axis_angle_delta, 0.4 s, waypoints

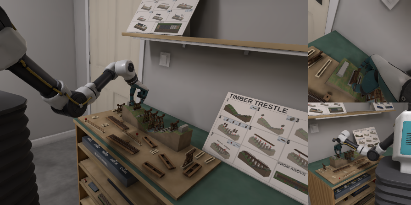R 618 -310 131, 1 0 -100, 90 -43 1, 33, tips 15 14 124, 15 78 125, 6 45 63, -10 43 56, -22 41 51. Base. Camera -255 -702 462, 90 30 -32, 35 -93 9

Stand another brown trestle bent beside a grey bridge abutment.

position: 0.0 0.0 -0.4; rotation: 0.12 0.11 0.99 0.5; gripper: 1.8; thumb: 0.1 1.5 -0.2; index: 0.1 -1.5 -0.2; middle: 0.0 0.0 0.0; ring: 0.0 0.0 0.0; little: 0.1 0.0 0.0
base: 0.0 0.0 0.0
